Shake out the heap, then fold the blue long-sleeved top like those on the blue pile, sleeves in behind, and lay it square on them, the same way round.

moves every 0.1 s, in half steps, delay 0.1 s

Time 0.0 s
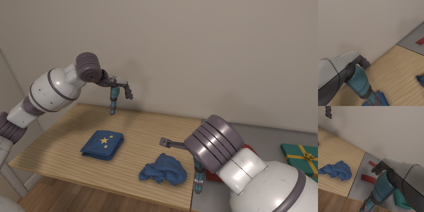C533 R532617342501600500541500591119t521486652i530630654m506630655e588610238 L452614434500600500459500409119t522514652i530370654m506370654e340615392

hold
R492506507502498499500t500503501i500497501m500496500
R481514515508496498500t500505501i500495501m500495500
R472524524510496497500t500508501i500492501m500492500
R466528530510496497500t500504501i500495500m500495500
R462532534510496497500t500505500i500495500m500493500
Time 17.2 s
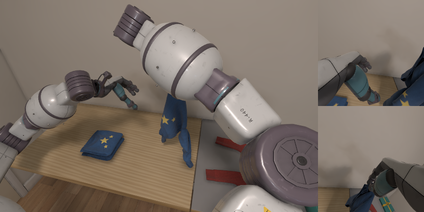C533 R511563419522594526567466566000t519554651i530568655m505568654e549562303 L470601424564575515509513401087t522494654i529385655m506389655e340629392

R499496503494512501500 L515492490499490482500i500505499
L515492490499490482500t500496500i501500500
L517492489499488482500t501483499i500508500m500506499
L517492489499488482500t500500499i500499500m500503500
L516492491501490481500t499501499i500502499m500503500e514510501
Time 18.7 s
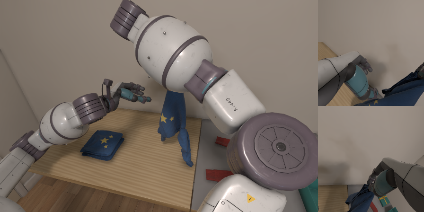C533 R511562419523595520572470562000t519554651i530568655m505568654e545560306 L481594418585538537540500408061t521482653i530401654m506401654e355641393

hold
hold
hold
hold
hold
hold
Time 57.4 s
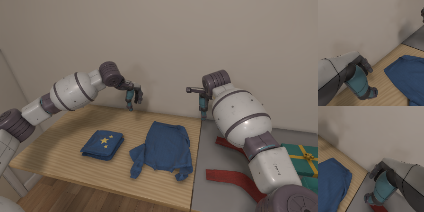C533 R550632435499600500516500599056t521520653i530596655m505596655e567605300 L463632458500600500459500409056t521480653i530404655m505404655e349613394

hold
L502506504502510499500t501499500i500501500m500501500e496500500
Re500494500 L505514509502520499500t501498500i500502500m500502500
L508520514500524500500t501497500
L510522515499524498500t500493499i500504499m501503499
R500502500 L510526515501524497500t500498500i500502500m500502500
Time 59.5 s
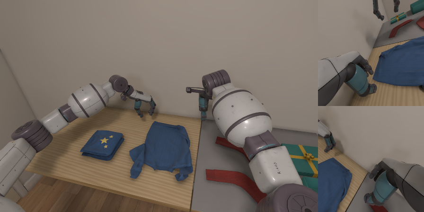C533 R550632435499600500516500599056t521520653i530596655m505596655e567604299 L475658472504600501406504466035t522469653i530414655m506413654e362629395

L517534507502518499500i500501500m500502500
L515534508499518498500
L515534508499520498500
L515532508502520499500t500499500i500501500
L516532505502518499500t500497500i500502500
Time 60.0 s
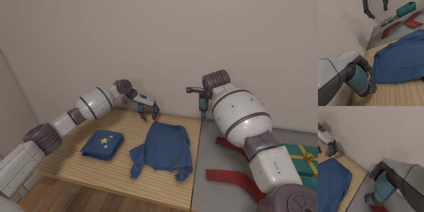C533 R550632435499600500516500599056t521520653i530596655m505596655e567604299 L479667474505600500401505484034t522469653i530415655m506415654e372633395

L515532506500518500500t500494499i500504499m500501500
L515530506500520500500t500499500i500501500m500499500
L514526504502520499500m500501500
L513522502502520499500m500502500
L508518502500518500500
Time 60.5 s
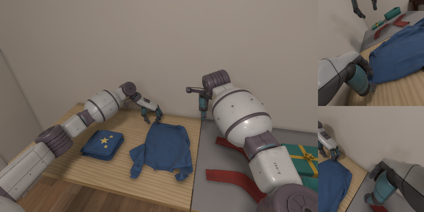C533 R550632435499600500516500599056t521520653i530596655m505596655e567604299 L484676476507600500400507502030t522466653i530417654m506415654e384635394

hold
L503504501500504500500
L498500501
hold
hold
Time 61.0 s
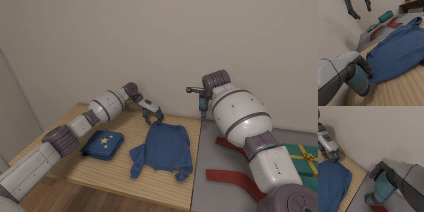C533 R550632435499600500516500599056t521520653i530596655m505596655e567604299 L485678476507600499401507511030t521467653i530417655m506417654e390634394

hold
L500502500
L499502503
hold
hold
hold
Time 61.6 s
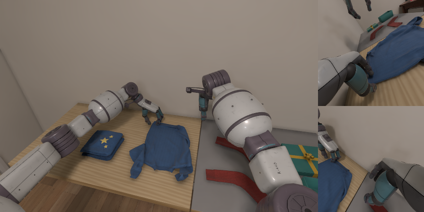C533 R550632435499600500516500599056t521520653i530596655m505596655e567604299 L485678476507600499401507511030t521467653i530417655m506417654e391634394

L500504500
L500508500
L500512500
L500512500
L500510500
L500514500e496500500
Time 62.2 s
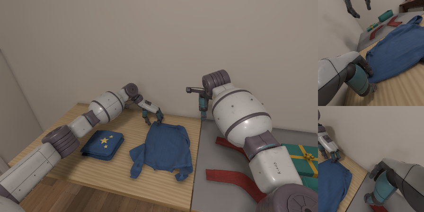C533 R550632435499600500516500599056t521520653i530596655m505596655e567604300 L484680476507600499401507511029t522467653i530417655m506417654e391635394

Lt500501500
hold
hold
L503510501m500499500
L503508501t501495499i500504499m500501500
L504508500t502483496i500511497m500505498
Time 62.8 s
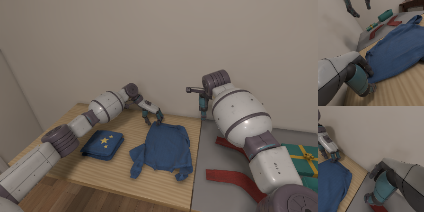C533 R550632434499600500516500599056t521520653i530596655m505596655e567604300 L484680476506600500401506511030t521467653i530417655m506417654e391634394

Lt502478494i500514496m500507498
L504506500t503473491i500517495m500509497
L504502500t503476490i500516494m501510497
L504500500t502481492i499514495m501508498
L504500500t503481492i499515495m500506499
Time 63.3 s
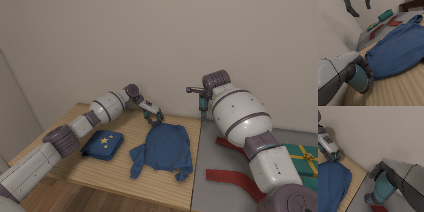C533 R550632435499600500516500599056t521520653i530596655m505596655e567604299 L486681476507600499401507511000t523447648i530429651m506426651e391634394

L504500500t503480492i499517494m500505500
L504502500t503479491i500519493m500505499
Lt503478490i500520492m500505498
L502502499t503477490i499522492m500506498
L502504499
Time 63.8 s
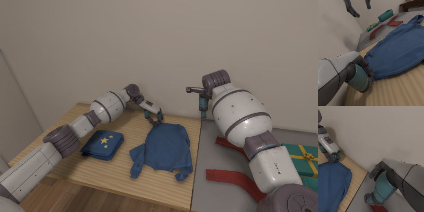C533 R550632435499600500516500599056t521520653i530596655m505596655e567604300 L486681476507600499401507511000t522445648i530429653m506432651e392634393

Lt504477489i499522491
L503504501t505475489i501523491m501507498
Lt505475488
L500504500
Lt504475488i495521491m500509496
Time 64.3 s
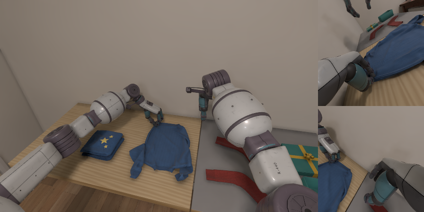C533 R550632435499600500516500599056t521520653i530596655m505596655e567604299 L487680476507600499401507511000t522444649i533432653m506432652e393634393

hold
hold
Li503523489
Lt509474488m501511495
hold
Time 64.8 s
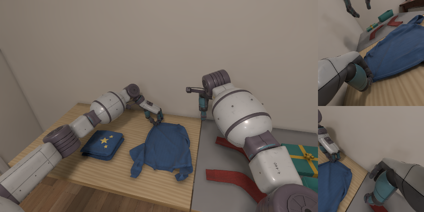C533 R550632435499600500516500599056t521520653i530596655m505596655e567604299 L487680476507600499401507511000t517444649i527432654m505431653e392634393

hold
Li499522490m502511495
hold
hold
hold
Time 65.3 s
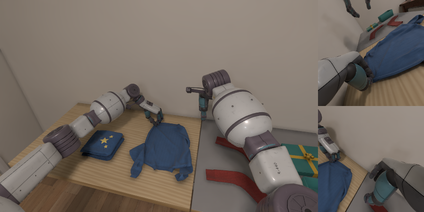C533 R550632435499600500516500599056t521520653i530596655m505596655e567604299 L487680476507600499401507511000t517444649i527433654m505431653e392634393

Lm501512495
Li502523489
Lt509473487
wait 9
L501498502
L503490501499498503500
L506484499500500504500
L508480498500500504500
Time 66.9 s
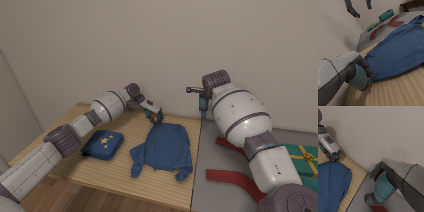C533 R550632435499600500516500599056t521520653i530596655m505596655e567604300 L487679476506600499401506511000t517444650i528433654m505432654e393634393

L508480498
L508482498502500504500
L511486496502500504500
L516488496499498503500
L520490496499496503500
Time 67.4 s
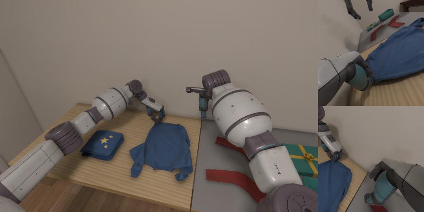C533 R550632435499600500516500599056t521520653i530596655m505596655e567604299 L490675475503600500401503511000t517444649i528433654m505432654e396630393

L525490496502496504500
L524494494502496504500
L522498495
L522502495
L522502495
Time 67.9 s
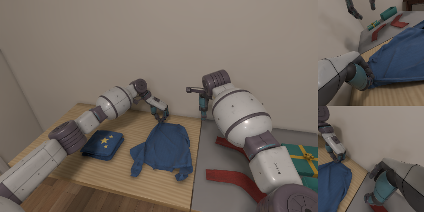C533 R550632435499600500516500599056t521520653i530596655m505596655e567604299 L496673474501600500400501508000t517444649i528433654m505432654e401628392

L519506494
L518508495
L516510496
L516510496
L514512497
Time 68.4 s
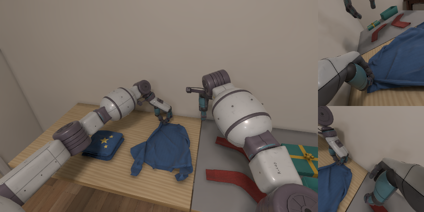C533 R550632435499600500516500599056t521520653i530596655m505596655e567604300 L501675472501600500400501508000t517444649i528433654m505432654e406628391

L512512498501500502500
L508512498
L506510499500500500500
L503506501
L502502499
